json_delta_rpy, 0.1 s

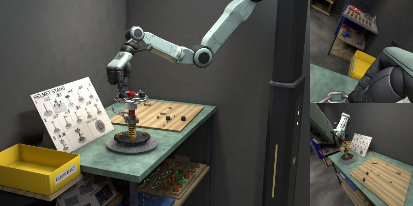R 467 568 284, -7 7 -100, 16 99 5, 0, tips 19 48 148, 22 63 150, 8 52 84, -13 49 75. Camera -607 2163 763, 47 -84 -27, -87 -49 0

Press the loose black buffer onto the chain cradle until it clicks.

{"arm": {"position": {"x": -0.3, "y": -0.2, "z": 0.4}, "grip": 0.03, "thumb": {"thumb_x": 0.2, "thumb_y": -4.3, "thumb_z": -0.1}, "index": {"index_x": 0.1, "index_y": 4.0, "index_z": 0.0}}}
